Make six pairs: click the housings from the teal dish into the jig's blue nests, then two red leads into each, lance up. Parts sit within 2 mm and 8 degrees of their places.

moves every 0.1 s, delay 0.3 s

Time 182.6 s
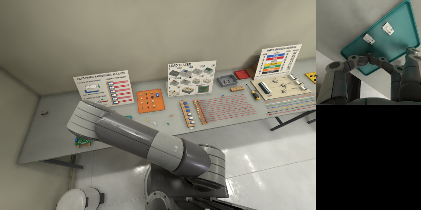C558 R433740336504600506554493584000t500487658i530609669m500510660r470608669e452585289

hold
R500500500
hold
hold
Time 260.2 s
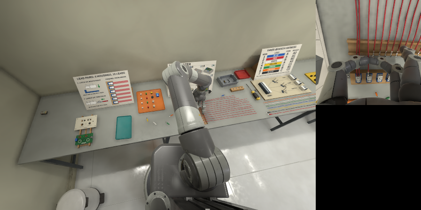C558 R585738398503600493518492402000t500491659i530595676m500508661r470594676e522607356

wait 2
R497501498
R493501497
R492501497
R493501497
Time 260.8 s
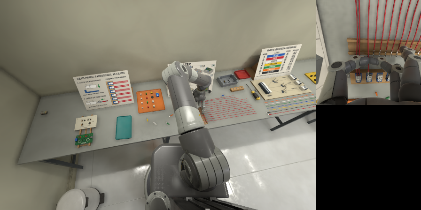C558 R584738398503600493518492402000t500491659i530595676m500508661r470594676e521607356

R493501497
R493500498
R494500499
R496500500
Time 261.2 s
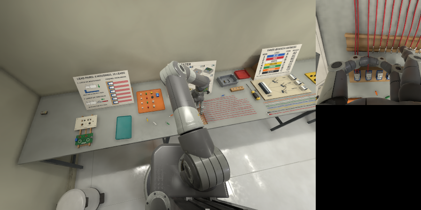C558 R581738396503600493518492402000t500491659i530595676m500508661r470594676e519606355

R496500499
R495500499
hold
hold
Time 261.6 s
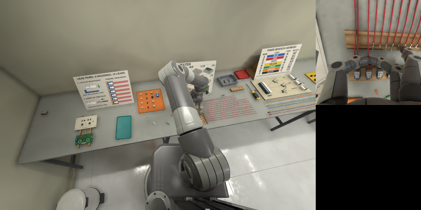C558 R579738396503600493518492402000t500491659i530595676m500508661r470594676e517606355

hold
R498500500
R500500500
hold
R500499500
R501499501
